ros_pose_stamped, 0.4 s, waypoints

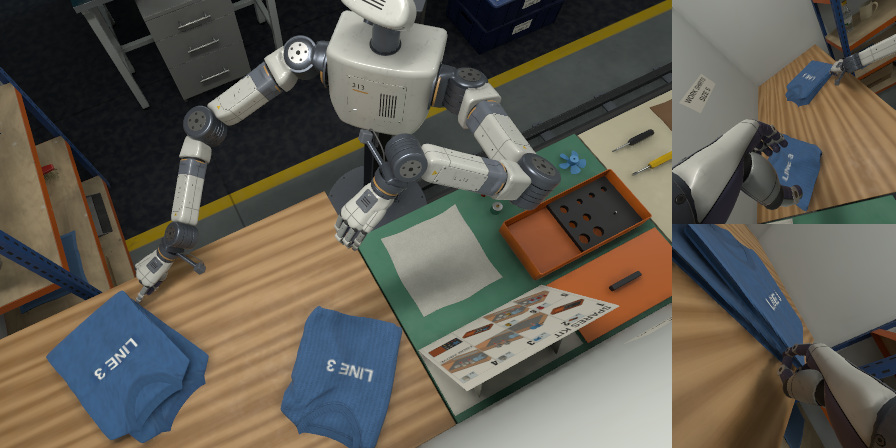R 715 -526 820, 11 -36 -92, 89 -37 25, 0, tips 33 78 94, 28 109 122, 5 40 64, -10 38 59, -22 37 55. L 532 65 1217, 1 0 -100, -81 59 -1, 60, tips 15 -9 124, 21 -84 126, 4 -84 125, -12 -84 122, -27 -87 110. Base. Camera 967 191 2201, -39 -16 -91, -29 95 -4
right_pose: {position: {x: 0.7148, y: -0.5262, z: 0.8204}, orientation: {x: 0.826, y: 0.529, z: -0.052, w: 0.187}}
right_gripper: {position: 0.0000}
right_thumb: {thumb_x: 0.0327, thumb_y: 0.0780, thumb_z: 0.0944}
right_index: {index_x: 0.0284, index_y: 0.1089, index_z: 0.1219}
right_middle: {middle_x: 0.0053, middle_y: 0.0401, middle_z: 0.0640}
right_ring: {ring_x: -0.0100, ring_y: 0.0377, ring_z: 0.0586}
right_little: {little_x: -0.0222, little_y: 0.0374, little_z: 0.0547}
left_pose: {position: {x: 0.5324, y: 0.0652, z: 1.2170}, orientation: {x: -0.452, y: 0.892, z: -0.002, w: 0.003}}
left_gripper: {position: 0.0597}
left_thumb: {thumb_x: 0.0146, thumb_y: -0.0093, thumb_z: 0.1242}
left_index: {index_x: 0.0211, index_y: -0.0840, index_z: 0.1255}
left_middle: {middle_x: 0.0037, middle_y: -0.0840, middle_z: 0.1249}
left_ring: {ring_x: -0.0122, ring_y: -0.0843, ring_z: 0.1217}
left_little: {little_x: -0.0275, little_y: -0.0866, little_z: 0.1095}
base: {forward: 0.0000, left: 0.0000, turn_left: 0.000}

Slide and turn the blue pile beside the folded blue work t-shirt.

right_pose: {position: {x: 0.7304, y: -0.5326, z: 0.8201}, orientation: {x: 0.821, y: 0.533, z: -0.064, w: 0.197}}
right_thumb: {thumb_x: 0.0327, thumb_y: 0.0781, thumb_z: 0.0952}
right_index: {index_x: 0.0294, index_y: 0.1106, index_z: 0.1208}
right_middle: {middle_x: 0.0052, middle_y: 0.0399, middle_z: 0.0642}
right_ring: {ring_x: -0.0101, ring_y: 0.0377, ring_z: 0.0586}
right_little: {little_x: -0.0216, little_y: 0.0374, little_z: 0.0550}
left_pose: {position: {x: 0.5326, y: 0.0652, z: 1.2170}, orientation: {x: -0.452, y: 0.892, z: -0.002, w: 0.003}}
left_gripper: {position: 0.0600}
left_thumb: {thumb_x: 0.0147, thumb_y: -0.0091, thumb_z: 0.1242}
left_index: {index_x: 0.0211, index_y: -0.0842, index_z: 0.1255}
left_middle: {middle_x: 0.0038, middle_y: -0.0842, middle_z: 0.1249}
left_ring: {ring_x: -0.0121, ring_y: -0.0845, ring_z: 0.1217}
